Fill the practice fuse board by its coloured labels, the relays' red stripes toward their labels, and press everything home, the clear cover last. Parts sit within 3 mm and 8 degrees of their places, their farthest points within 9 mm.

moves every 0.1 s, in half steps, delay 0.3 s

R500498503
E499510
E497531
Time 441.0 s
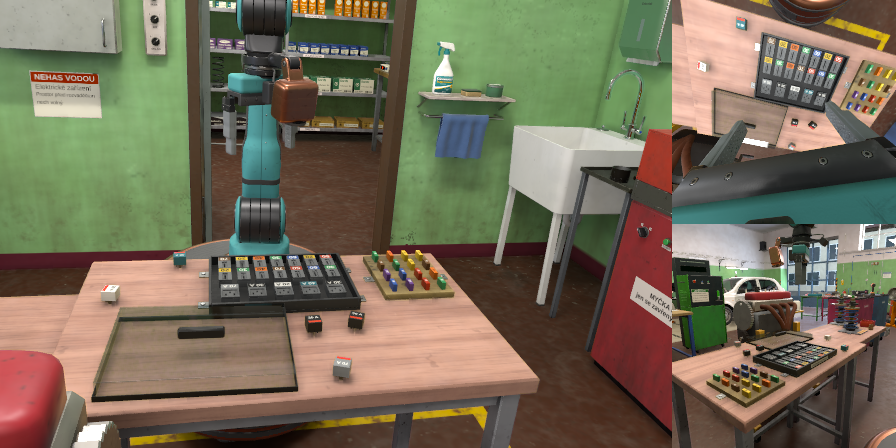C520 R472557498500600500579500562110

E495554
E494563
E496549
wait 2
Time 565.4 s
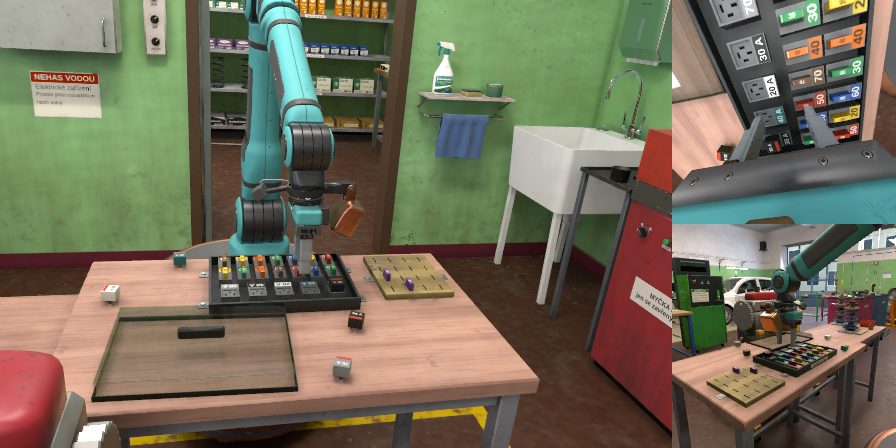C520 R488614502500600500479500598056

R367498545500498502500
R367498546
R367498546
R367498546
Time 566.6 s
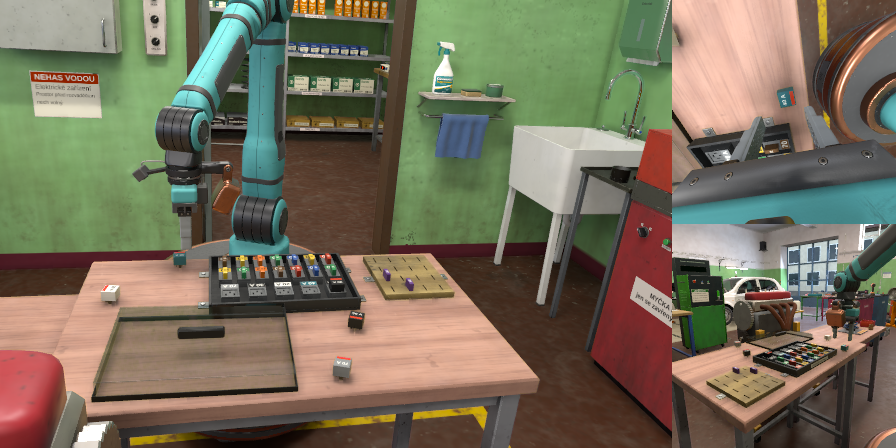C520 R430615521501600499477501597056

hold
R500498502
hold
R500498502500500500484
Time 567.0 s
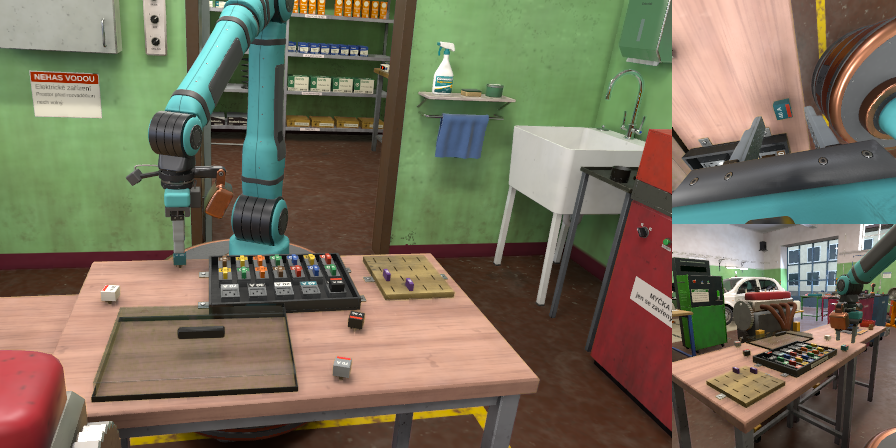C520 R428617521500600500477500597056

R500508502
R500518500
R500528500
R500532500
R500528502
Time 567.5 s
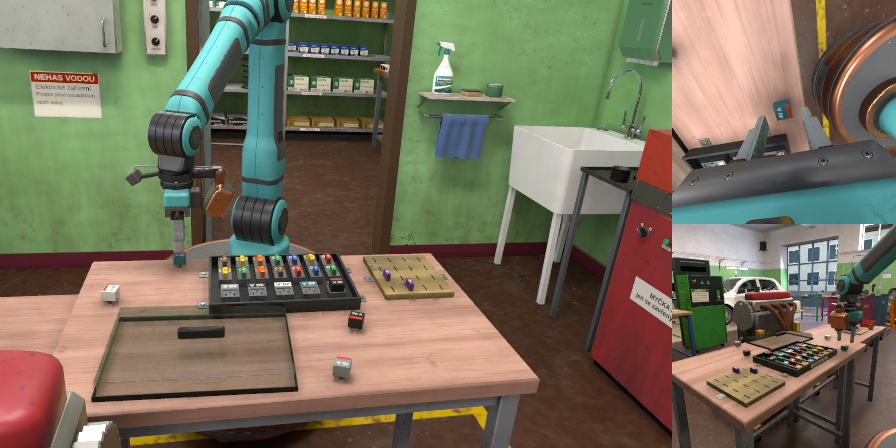C520 R428618521500600500477500597040

R501522502
hold
hold
R500500502
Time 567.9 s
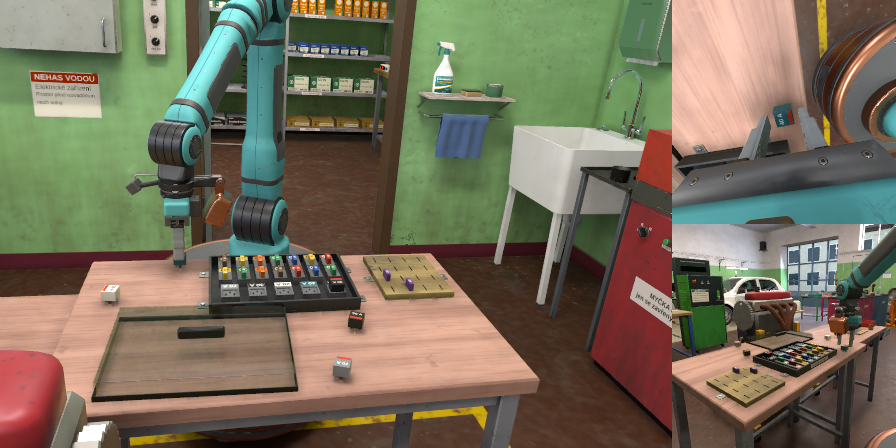C520 R428623521500600500477500597040

R500498502500500500460
hold
hold
hold
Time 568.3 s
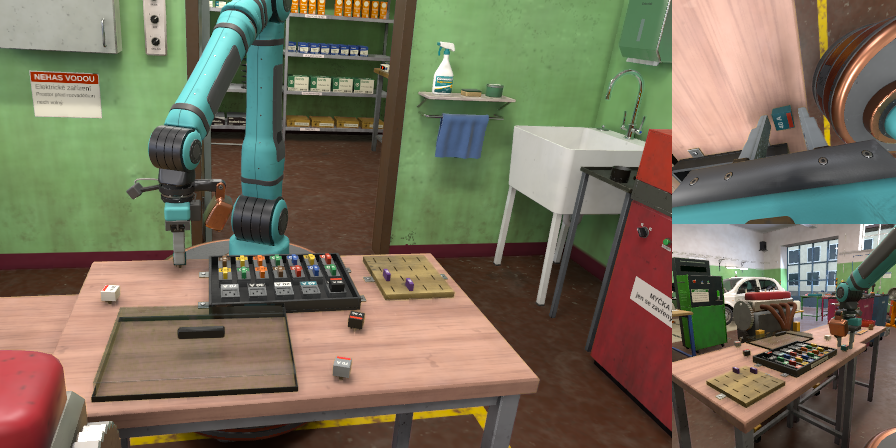C520 R428624521500600500477500597039

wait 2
R501478502
R506458499
R531438489
R563432476
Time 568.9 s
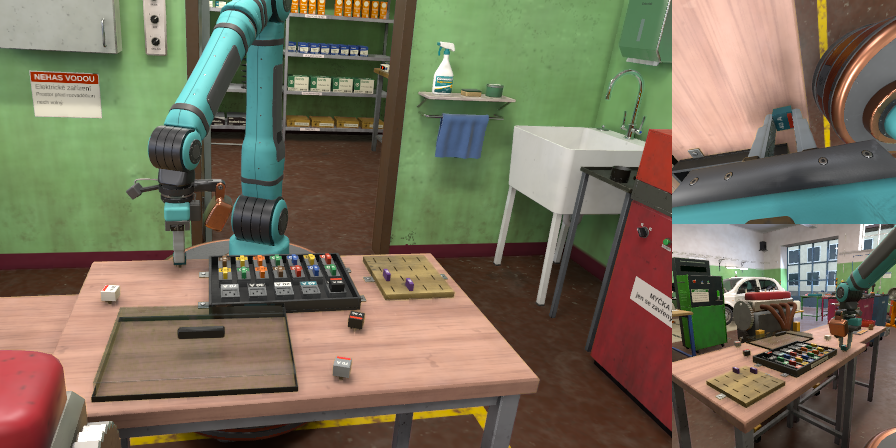C520 R428624521500600500477500597024

R596444461
R618462454
R629480450500502500500
R634492447
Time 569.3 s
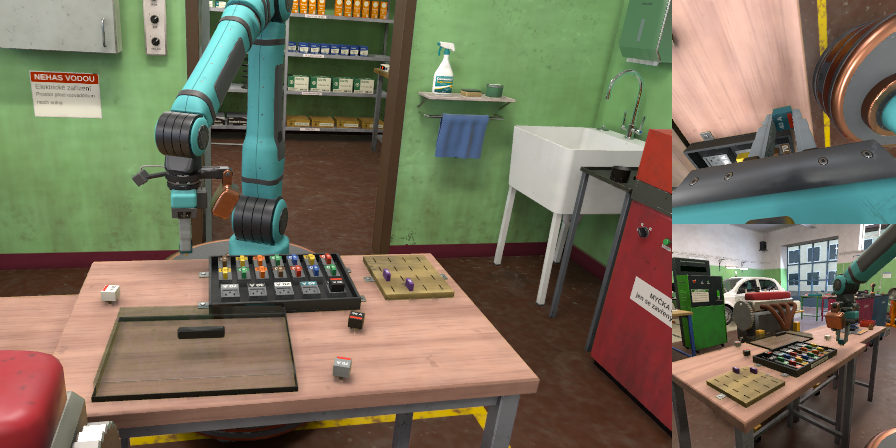C520 R436614518500600500477500597024

R636496448
R637498447498502498500
R637498447
R637500447498502498500
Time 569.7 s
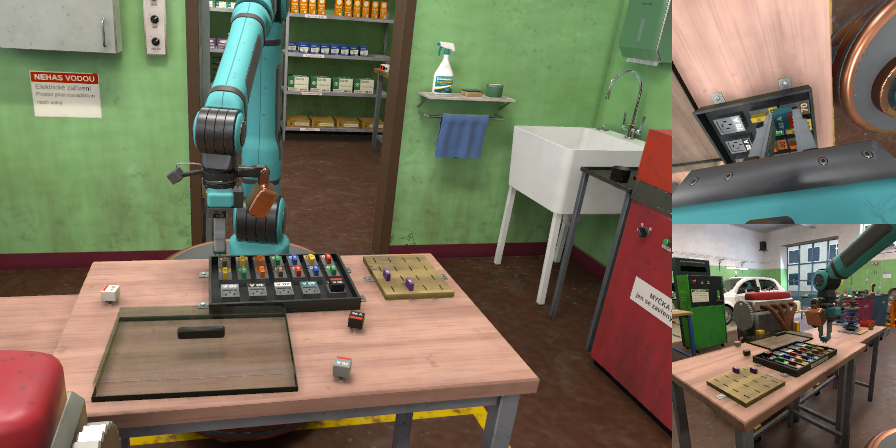C520 R456612509499600500478499597024

R637500446
R634502448500502498500
R625506451
R609512458
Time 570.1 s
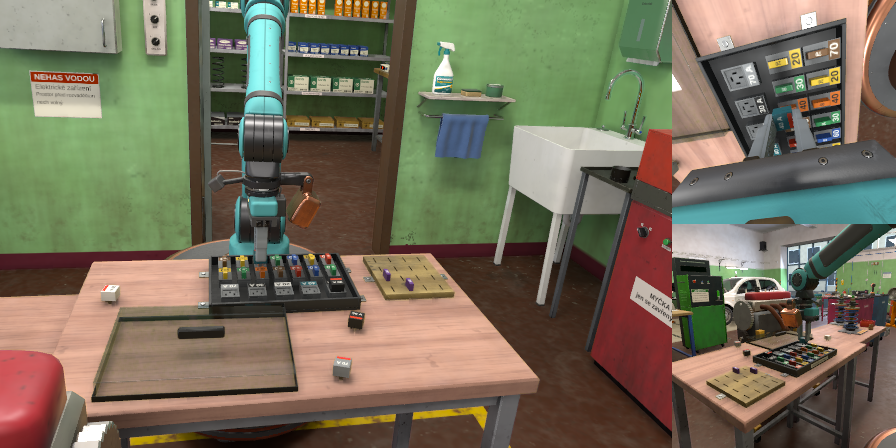C520 R477612501499600500479500598024

R578520471
R546526483
R520522494
hold
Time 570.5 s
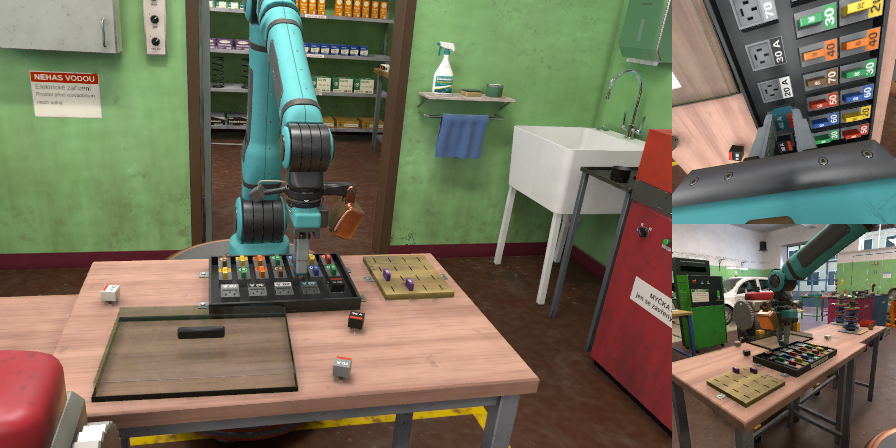C520 R495614493500600500479499598024

hold
hold
hold
hold
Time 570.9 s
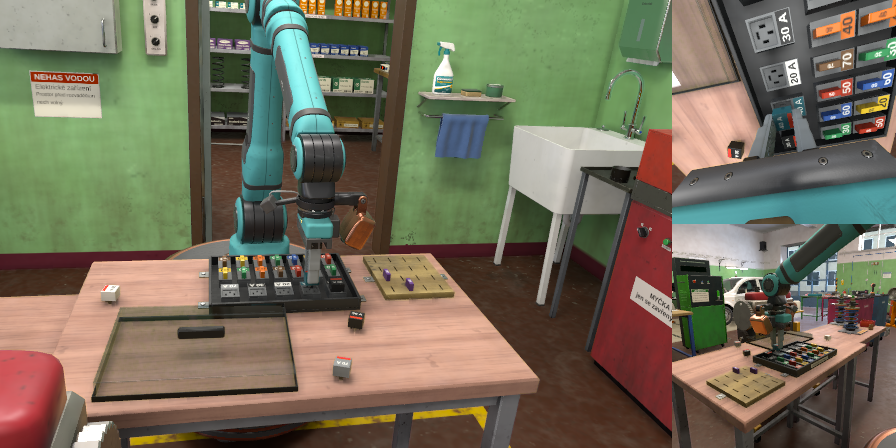C520 R498617492500600500479500598024

hold
R500504502
R500510502
R500514502
R500516502
R500516502
R500518502
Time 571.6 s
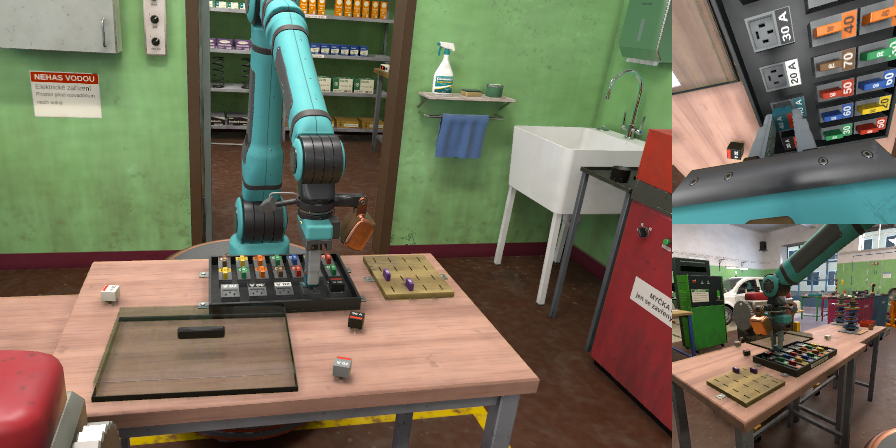C520 R498618492500600500479500598024

R500520502
R500522502
R500526502
R500524502
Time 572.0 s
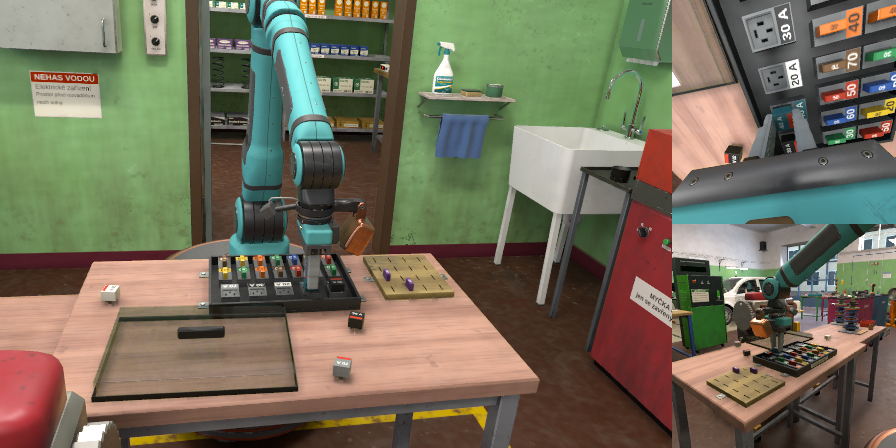C520 R498620492500600500479500598024

R500510502
R500498502
R500496502
hold
